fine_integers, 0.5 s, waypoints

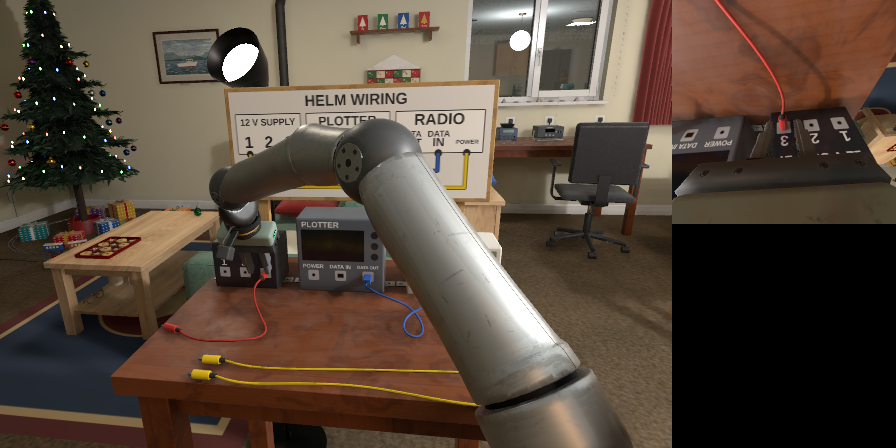R 503 -539 69, 0 -46 -89, 100 0 0, 27. Base. Camera 202 273 425, 15 -94 -30, -99 -15 -3
50313,-53885,6856,19519,19512,-4795,2725,0,0,0

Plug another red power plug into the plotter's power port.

57415,-41777,9143,17870,20738,-4395,3025,2,-1,1
